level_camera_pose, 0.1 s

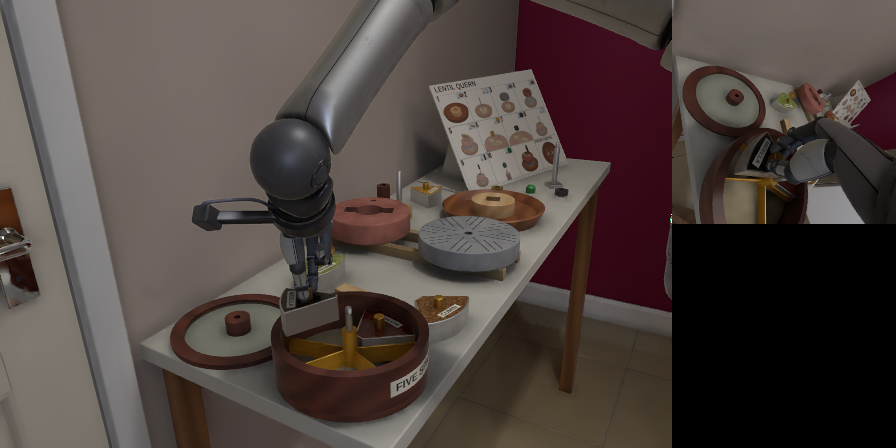R -50 296 568, 0 100 0, 8 0 100, 6, tips 13 29 105, 21 47 105, 5 49 105, -8 35 48. Base. Camera 418, -2 36 93, 100 5 0
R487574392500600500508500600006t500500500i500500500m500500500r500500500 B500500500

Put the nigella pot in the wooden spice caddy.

R487575392500600500507500600000t501508497i499497499m500497498
